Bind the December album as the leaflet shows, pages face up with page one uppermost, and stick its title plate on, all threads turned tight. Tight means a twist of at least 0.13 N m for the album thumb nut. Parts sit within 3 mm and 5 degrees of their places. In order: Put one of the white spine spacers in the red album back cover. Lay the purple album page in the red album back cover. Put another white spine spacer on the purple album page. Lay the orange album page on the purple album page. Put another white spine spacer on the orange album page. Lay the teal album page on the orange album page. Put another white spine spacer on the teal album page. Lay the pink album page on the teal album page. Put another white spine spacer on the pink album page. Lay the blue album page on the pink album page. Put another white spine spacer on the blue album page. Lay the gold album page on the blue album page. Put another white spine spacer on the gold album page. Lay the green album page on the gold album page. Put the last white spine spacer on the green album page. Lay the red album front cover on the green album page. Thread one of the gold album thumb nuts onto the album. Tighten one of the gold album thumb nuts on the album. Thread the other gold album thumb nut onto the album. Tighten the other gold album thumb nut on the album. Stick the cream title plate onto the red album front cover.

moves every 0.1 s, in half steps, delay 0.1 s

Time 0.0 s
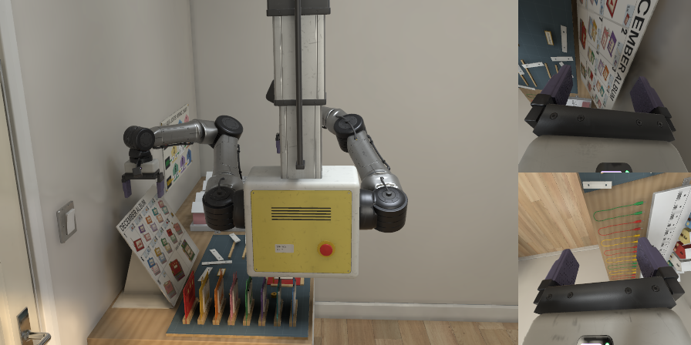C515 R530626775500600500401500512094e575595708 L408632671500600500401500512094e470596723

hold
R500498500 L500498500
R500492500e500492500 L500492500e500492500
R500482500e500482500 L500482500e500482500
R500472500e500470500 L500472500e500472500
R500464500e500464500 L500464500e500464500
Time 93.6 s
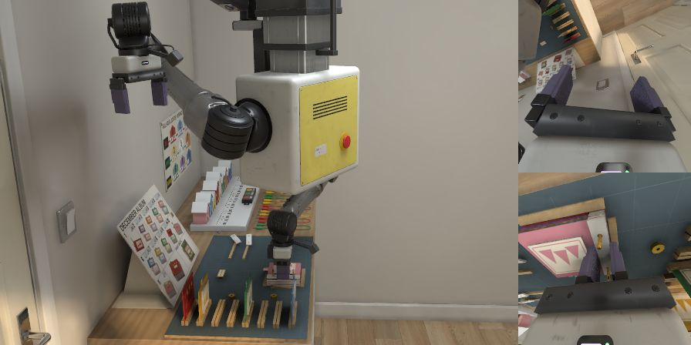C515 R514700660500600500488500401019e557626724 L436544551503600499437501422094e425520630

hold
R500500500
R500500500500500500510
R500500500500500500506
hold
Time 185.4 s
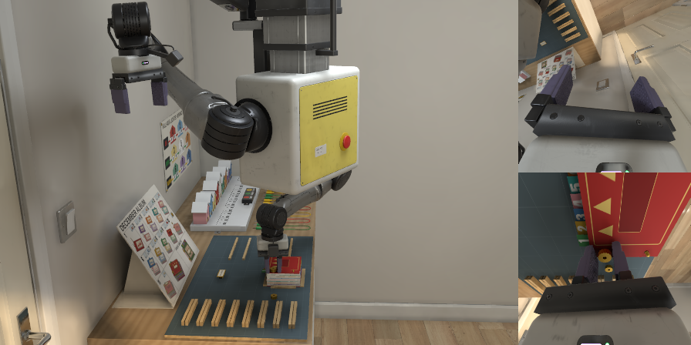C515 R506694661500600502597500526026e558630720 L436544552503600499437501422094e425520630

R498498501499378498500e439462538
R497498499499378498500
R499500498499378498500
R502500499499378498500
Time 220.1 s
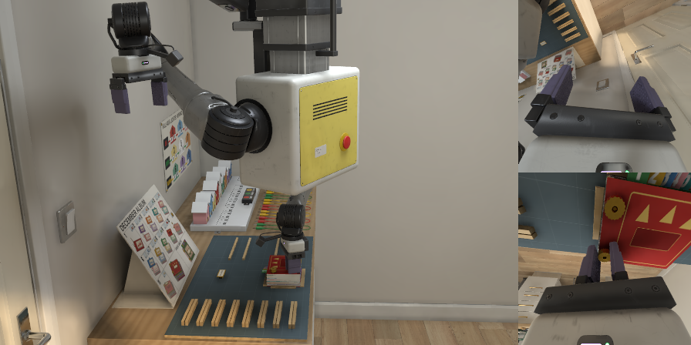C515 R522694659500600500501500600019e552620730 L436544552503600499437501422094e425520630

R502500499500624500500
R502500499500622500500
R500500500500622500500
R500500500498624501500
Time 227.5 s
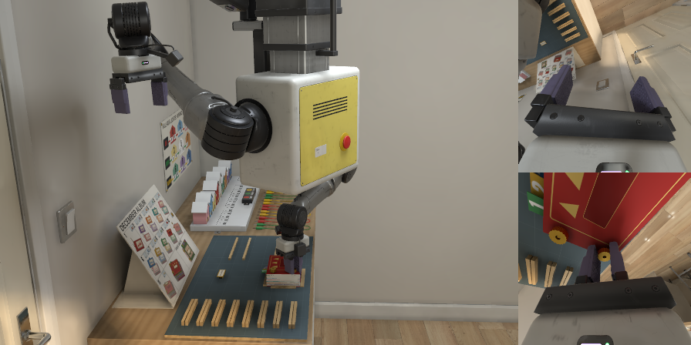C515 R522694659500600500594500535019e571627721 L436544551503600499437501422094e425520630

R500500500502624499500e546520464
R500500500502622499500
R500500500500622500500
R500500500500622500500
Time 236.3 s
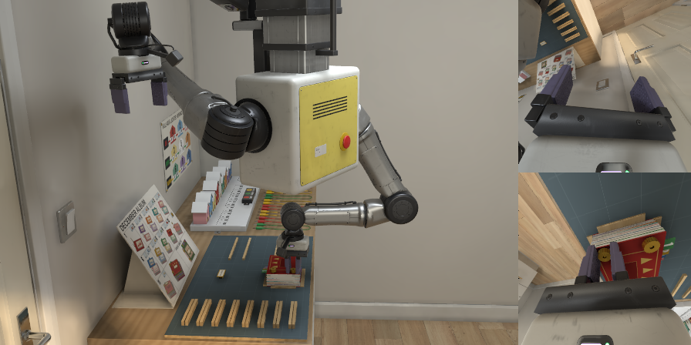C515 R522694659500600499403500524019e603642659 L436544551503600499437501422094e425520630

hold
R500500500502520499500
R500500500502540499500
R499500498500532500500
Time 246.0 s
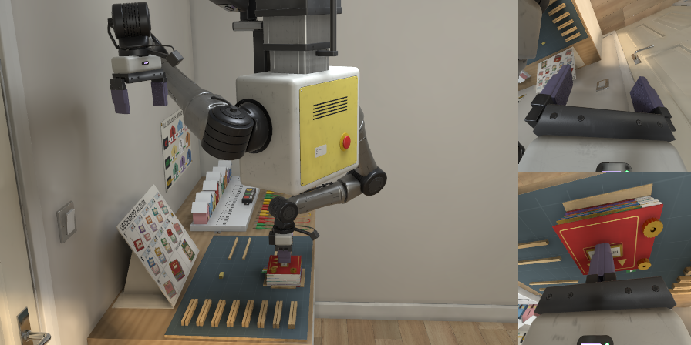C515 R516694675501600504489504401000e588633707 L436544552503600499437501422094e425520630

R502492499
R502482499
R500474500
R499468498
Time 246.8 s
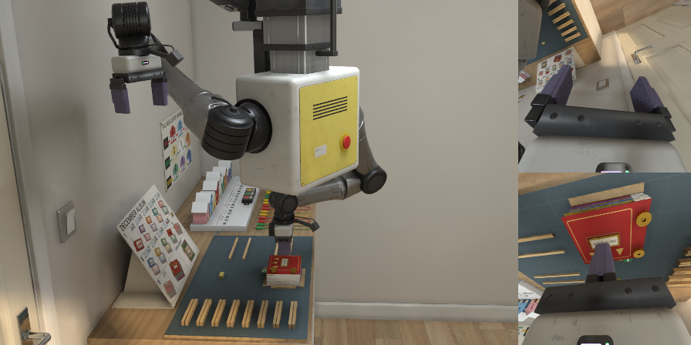C515 R516686674501600504489504401000e588632709 L436544552503600499437501422094e425520630

hold
hold
R502480518500500500540
R504458536500500500540
R507436557500500500540
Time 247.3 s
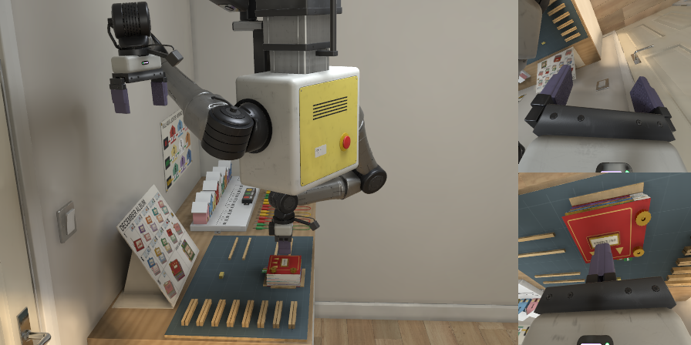C515 R516683677501600504488504401000e589629711 L436544551503600499437501422094e425520630

R508428561500500500540
R507438552500500500540
R505458537500500500540
R502480518500500500540
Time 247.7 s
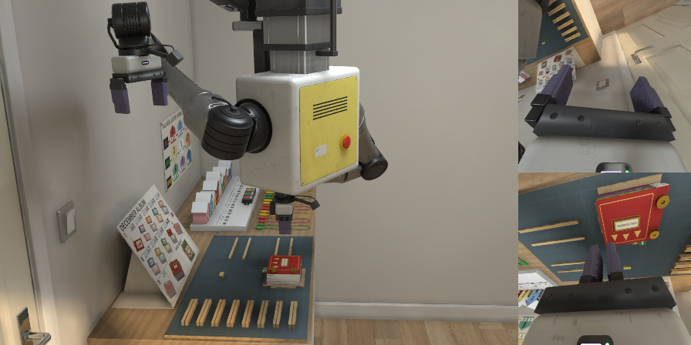C515 R518670688500600504489504401020e592620719 L436544552503600499437501422094e425520630

R500492507500500500536
hold
hold
hold
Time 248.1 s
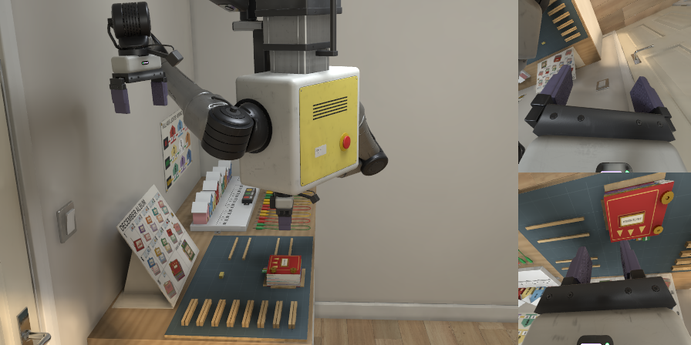C515 R518668689500600504489504401056e592619720 L436544551503600499437501422094e425520630

hold
hold
hold
hold
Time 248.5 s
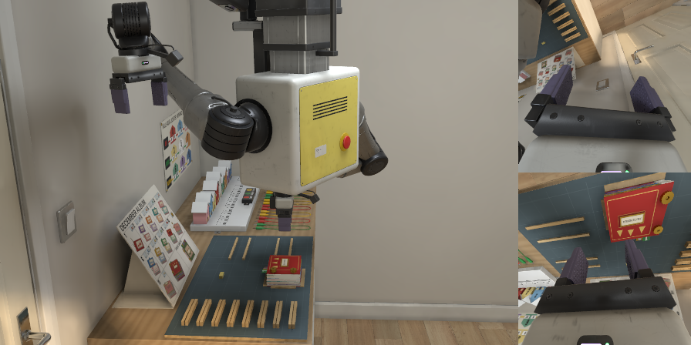C515 R518668689500600504489504401060e592619720 L436544552503600499437501422094e425520630

hold
hold
hold
hold
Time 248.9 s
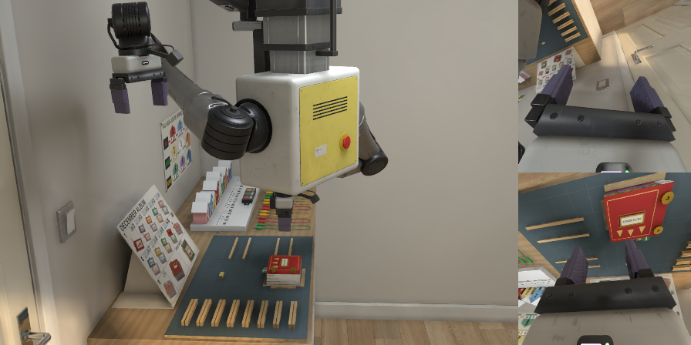C515 R518668689500600504489504401060e592619720 L436544552503600499437501422094e425520630

done
